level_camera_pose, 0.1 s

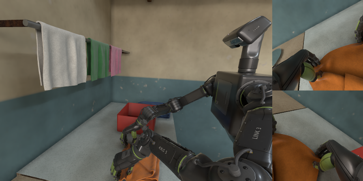R -26 470 691, -3 99 -14, -99 -1 15, 21, tips 15 29 125, 21 64 125, 4 66 125, -13 64 121, -27 67 109. L -36 469 500, 1 98 17, 100 0 -4, 21, tips 15 -28 124, 21 -63 126, 4 -65 125, -12 -64 122, -27 -66 109. Base. Camera 487, 1 21 98, 100 -4 0
R493618423497599486401499515021t500500500i500500500m500500500r500500500l500500500 L491617375501598517600500496021t500500500i500500500m500500500r500500500l500500500 B500500500

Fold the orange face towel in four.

R495619423498599486401500515012t500505500i500495500m500496501r500495500l500495500 L492618375502598517600499496013t500496500i500506500m500504500r500505500l500505500
